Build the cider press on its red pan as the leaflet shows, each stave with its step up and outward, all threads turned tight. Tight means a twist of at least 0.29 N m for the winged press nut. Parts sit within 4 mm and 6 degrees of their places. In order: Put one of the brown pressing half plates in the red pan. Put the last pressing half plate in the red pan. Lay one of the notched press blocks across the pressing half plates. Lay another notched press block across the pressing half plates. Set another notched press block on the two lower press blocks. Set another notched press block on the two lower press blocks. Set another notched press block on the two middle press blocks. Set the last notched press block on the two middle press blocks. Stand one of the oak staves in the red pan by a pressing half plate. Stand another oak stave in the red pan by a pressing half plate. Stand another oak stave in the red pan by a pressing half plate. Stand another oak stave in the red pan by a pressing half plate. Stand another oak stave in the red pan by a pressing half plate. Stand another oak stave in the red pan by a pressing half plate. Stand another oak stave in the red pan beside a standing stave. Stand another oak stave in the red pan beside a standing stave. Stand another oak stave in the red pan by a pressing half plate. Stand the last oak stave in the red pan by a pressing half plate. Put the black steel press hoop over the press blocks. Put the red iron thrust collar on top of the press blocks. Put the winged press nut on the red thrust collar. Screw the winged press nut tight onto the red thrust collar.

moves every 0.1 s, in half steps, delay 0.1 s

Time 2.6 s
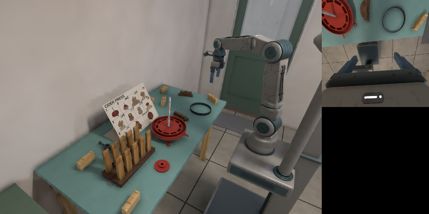C532 R592626549499600500555500583110e635557473

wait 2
Re500494500
R500502500e499486502
Re497480503
Re497474503
Re497470503
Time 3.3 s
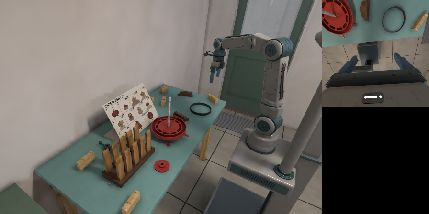C532 R592626549499600500555500583110e635554473

Re496466505
Re494462506
Re494460506
Re493460508
Re493460508
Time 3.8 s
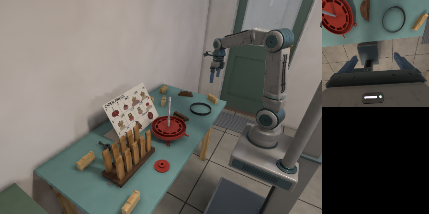C532 R592626549499600500555500583110e634545475

Re491460508
R501500498e491464508
Re493466508
Re493470508
Re494476506
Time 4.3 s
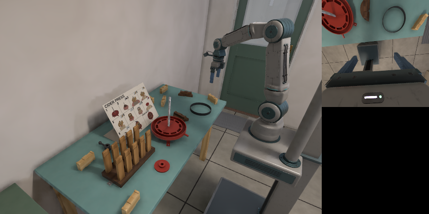C532 R592626549499600500555500583110e631535477

R500498500e496482505
Re497486503
hold
hold
hold
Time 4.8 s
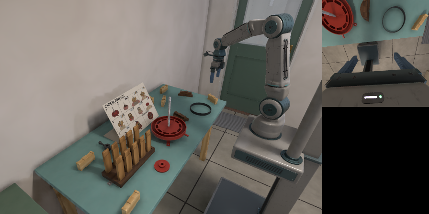C532 R592626549499600500556500583110e630530479

hold
R491510503501500503500
R477526505503502503500
R459554510505504506500
R445574514505506510460
R438588516507506511460
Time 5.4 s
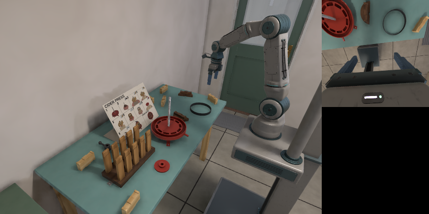C532 R587632550497600502557500582110e627532482

R436592517511508512460
R436594517512508514486
R436594517512508516500
R434594517514510517500
R433592519515512517500
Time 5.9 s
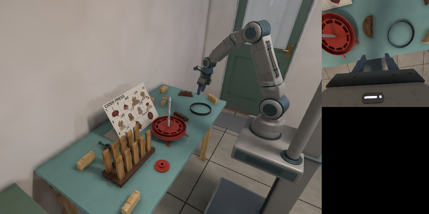C532 R570656555486598511562500578056e614540494

R433592519515512517500
R435592519514510517500
R440594519511506512500
R444592518506504506500
R454580513503502503500
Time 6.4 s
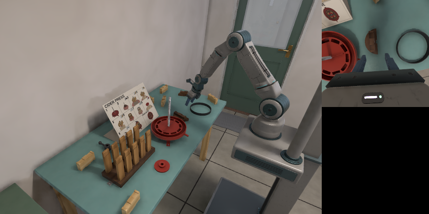C532 R553682560475594524569500572056e600554507

R467564511
R484550505501500503500
R494540500
R498522499
R500508500
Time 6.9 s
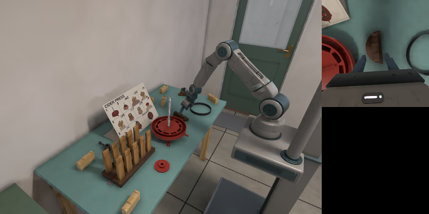C532 R546698562474593526570500571056e591568515

hold
hold
R501512503
R499528504
R499544504
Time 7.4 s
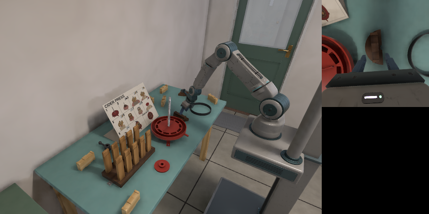C532 R546701562474593526570500571056e591570516

R500550500
R500544500
R500532500
R500516500
R500506500500500500460
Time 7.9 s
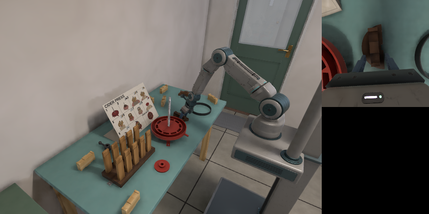C532 R545712563474593526570500571056e589578521

R500500500500500500460
R500500500500500500461
hold
R500496500
R500482500
R502464501
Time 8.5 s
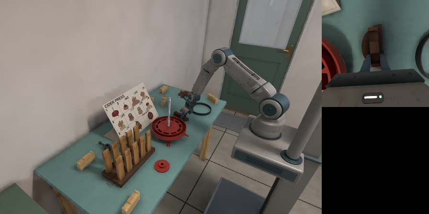C532 R545712563474593526570500571026e588579521

R504450499502490501500
R508440496502478501500
R518432483500458500500
R526426464497440501500
R531428443497430501500
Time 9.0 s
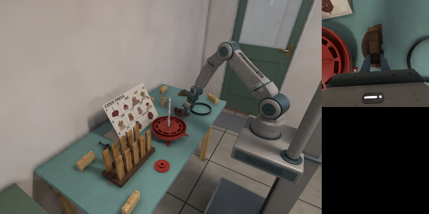C532 R547699561470593522557499582026e598568521

R529438423499426502500
R520452405500424500500
R512462397500422500500
R498474394497422501500
R483484396497424501500
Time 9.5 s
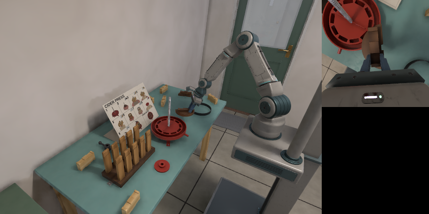C532 R554684540463593498492499600026e622557524

R460494408498424499500e483520514
R440504424498424499500e459536518
R420512456499430502500
R410516486499440502500
R420516508500456500500
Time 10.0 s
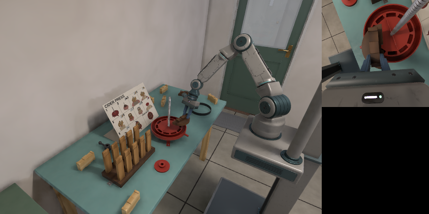C532 R544683519473593476434500575026e616564528

R440516517500474500500
R467518512499488502500
R486522506499496502500
R495524503
R497524501
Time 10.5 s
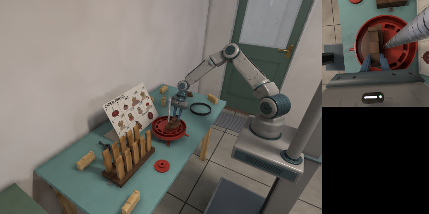C532 R528688521481593468415500553026e606577533

R499516502
hold
hold
hold
hold
hold
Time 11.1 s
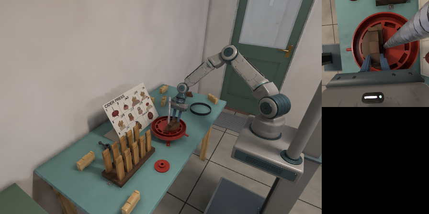C532 R527692522480593469415500553026e605580534

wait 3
R496506499
R492512499499502502500
R494514500
R497512501
R498510499
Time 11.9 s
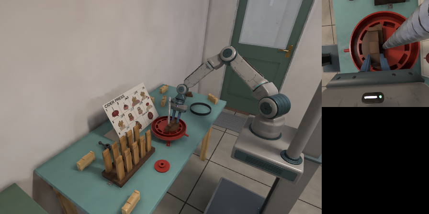C532 R526694522480593469416500554026e604581534

R498508499
hold
hold
R503500499500502500511
hold
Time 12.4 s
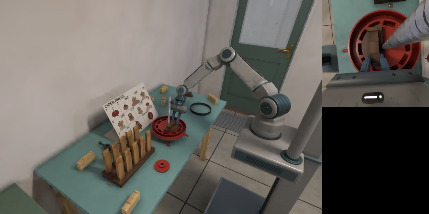C532 R526696522479593469416499554026e603583534

R500500500500500500500
hold
R500498500
R503484503
R507468511
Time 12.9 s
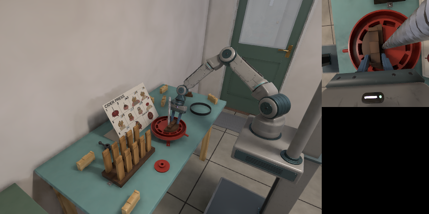C532 R526695522479593469416499554037e603583534

R508442513
R508420513
R507406511
R505402506
R501400504
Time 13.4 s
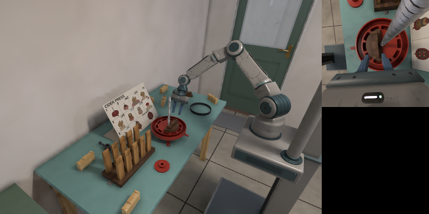C532 R528676525479593469416499554037e610572531

R501400503
R501400503
R501400504
R503406505
R501414503
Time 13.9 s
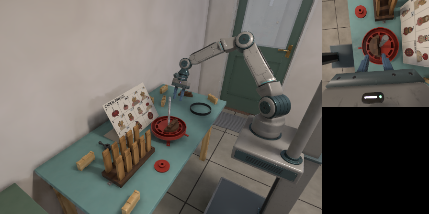C532 R529649526479593469416499554037e617559524

R501436503
R500460500
R500482500
hold
hold
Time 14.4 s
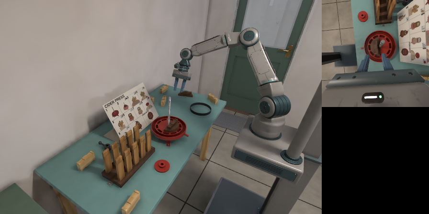C532 R529637526479593469416499554037e620554520

hold
B502500498
B507500490
B514500478
R499502504 B521499466
B528499456
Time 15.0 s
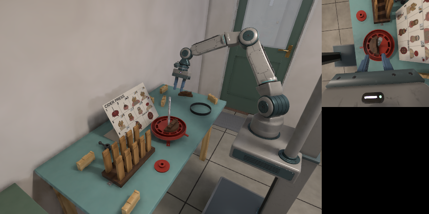C532 R529637531478593470417499556037e620554522

B534498448
R501500503 B540498441
B545497434
B548497428
R499502502 B551496423
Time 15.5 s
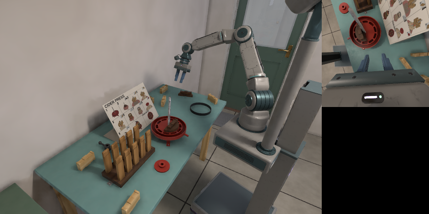C532 R532637563473593474429499570037e621554541

B552496422
R501500503 B553496421
B552496423
R502498501500502500500 B551496424
B549496428
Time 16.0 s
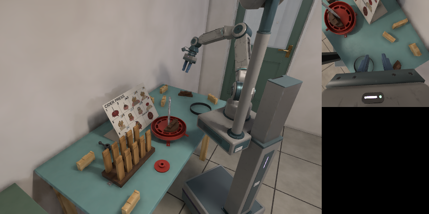C532 R550637613467593482452499588037e628554567

R501500498 B545497434
B540497442
B535498450
B529498458
R498500499 B522499468
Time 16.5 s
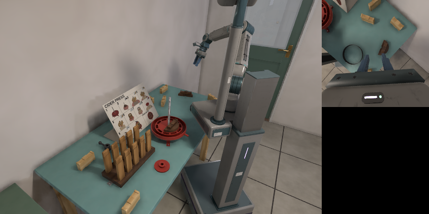C532 R579637654463593492478500598037e640554586

B514499478
R497498497500498500500 B507499490
R497498497 B507499502
B516499517
B526500531
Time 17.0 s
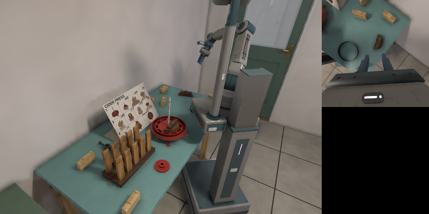C532 R587637664463593494484500599037e643554592

R496504505 B527500536
B517500526
hold
R506496495
R504498499
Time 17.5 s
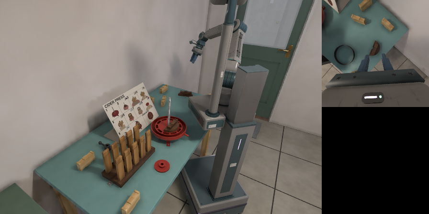C532 R572637670464593491475500597037e635554604

hold
hold
hold
hold
hold
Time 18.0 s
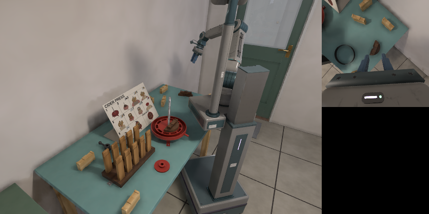C532 R573637670464593491476500597037e636554603

hold
R499514497500502500500
R499532496500504500500
R498560493500508500500
R496584492500510500500
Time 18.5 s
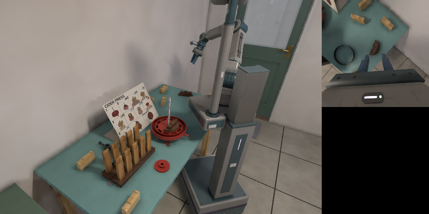C532 R573640670464593492478500597037e636554604

R495600490500512500500
R495608488500516500519
R496608486500520500500
R494608486500526500500
R495604484501536498500
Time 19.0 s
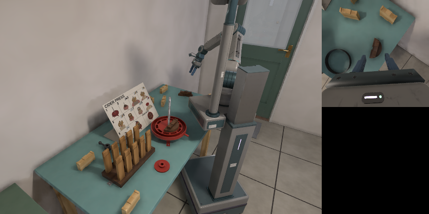C532 R572664668463593496489500599056e636562611

R495600484501544498500
R495594488503536499500
R498588493502522501500
R499568496500510500500
R501546498
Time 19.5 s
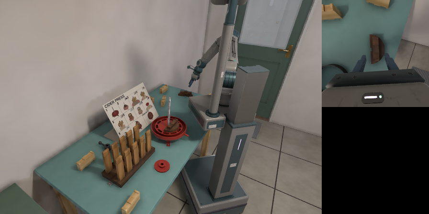C532 R571691664464593508520500598056e629570619

R500524500
R500510500
hold
hold
hold
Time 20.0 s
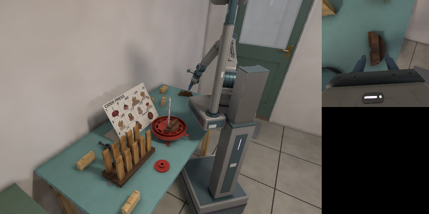C532 R571700664464593508523500597056e628574622

R502512501
R503526503500502500500
R503542503
R502550501
R500544500
